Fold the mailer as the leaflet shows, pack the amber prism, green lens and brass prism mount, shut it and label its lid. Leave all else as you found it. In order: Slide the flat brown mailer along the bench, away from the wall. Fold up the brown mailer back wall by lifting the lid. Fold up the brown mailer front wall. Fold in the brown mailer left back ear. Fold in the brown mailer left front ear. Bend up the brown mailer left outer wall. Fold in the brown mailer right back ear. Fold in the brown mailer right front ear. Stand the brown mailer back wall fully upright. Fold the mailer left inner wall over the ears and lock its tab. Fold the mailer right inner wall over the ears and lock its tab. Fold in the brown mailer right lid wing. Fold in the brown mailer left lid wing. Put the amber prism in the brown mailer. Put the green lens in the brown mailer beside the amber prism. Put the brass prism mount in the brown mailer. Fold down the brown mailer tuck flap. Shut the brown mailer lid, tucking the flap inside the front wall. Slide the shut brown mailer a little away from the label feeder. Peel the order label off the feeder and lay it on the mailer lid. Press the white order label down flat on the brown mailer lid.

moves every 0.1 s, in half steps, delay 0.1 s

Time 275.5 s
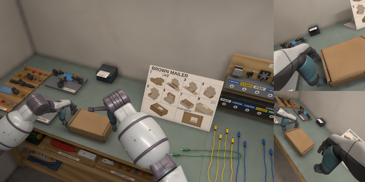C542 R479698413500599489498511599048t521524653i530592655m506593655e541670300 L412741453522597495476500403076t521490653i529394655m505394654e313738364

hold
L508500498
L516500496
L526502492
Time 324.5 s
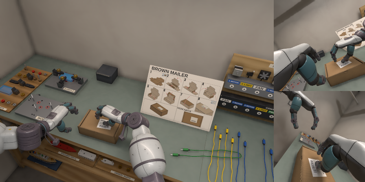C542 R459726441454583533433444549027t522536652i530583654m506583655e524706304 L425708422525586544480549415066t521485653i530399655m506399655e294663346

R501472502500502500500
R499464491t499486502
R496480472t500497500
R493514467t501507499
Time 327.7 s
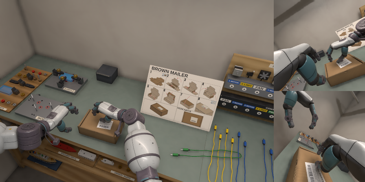C542 R454726446454583533434444549026t521537652i530583654m506583655e518705309 L425708422525586544480549416066t521485653i530399655m506399655e294663346

R499470503t500494502
R513462499t500494502e521480500
R535480494t500499500e526486492
R540514489
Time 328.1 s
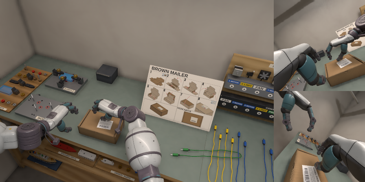C542 R457721446455583533433444549032t521531654i530583654m506583655e522702309 L425709422525586544480549415066t521485653i530399655m506399655e294663346

R522540494
R504538500
R497522502
R498500501
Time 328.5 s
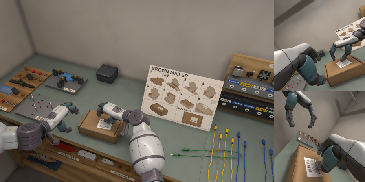C542 R460726445455583533434444549026t522537652i530583654m506583655e521704308 L425708422525586544480549416066t521485653i530399655m506399655e294663347

R498472501t500495502
R512464500t500495502
R535480494t500499500
R539514492
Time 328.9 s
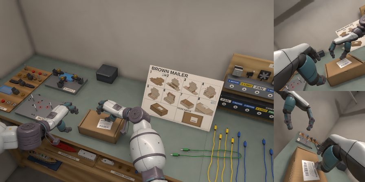C542 R463722445455583533433444549031t521532654i530583654m506583655e524703307 L425709422525586544480549415066t521485653i530399655m506399655e294663346

R522538494e500510493
R503540501e496510498
R498522501e496506500
Re497506499
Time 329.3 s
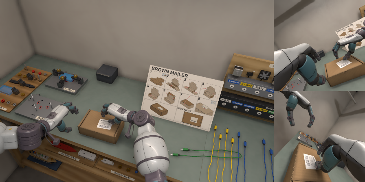C542 R466726444455583533433444549025t522538652i530583654m506583655e524704306 L425709422525586544480549415066t521485653i530399655m506399655e294663347

R497512502t500493502
Rt500493502
R498498504t500491502
R497470502t500490502
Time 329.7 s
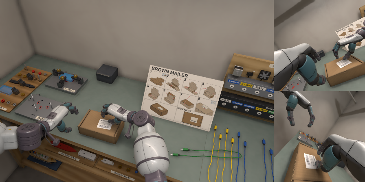C542 R466726444455583533433444549026t522537652i530583654m506583655e524704306 L425709422525586544480549415066t521485653i530399655m506399655e294663346

R496464493t500490502
R496480472t500498501
R496514468t500503500
R496538481t500504499
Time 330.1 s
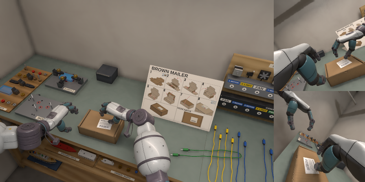C542 R465723440455583533433444549034t521529654i530583654m506583655e527705303 L425709422525586544480549415066t521485653i530399655m506399655e294663346

R498538497t500503499
R498524501
R497500502e504494502
R498470504t499495501e510482506
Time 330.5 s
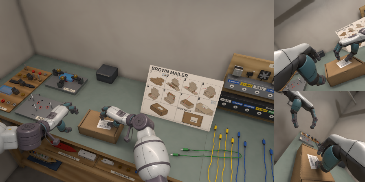C542 R465726439455583533433444549027t522536652i530583654m506583655e527706302 L425709422525586544480549415066t521485653i530399655m506399655e294663346

R496462493t500494501e517484497
R497480474t500498500
R496514468t500500501 L501500497
R496538481t500501500
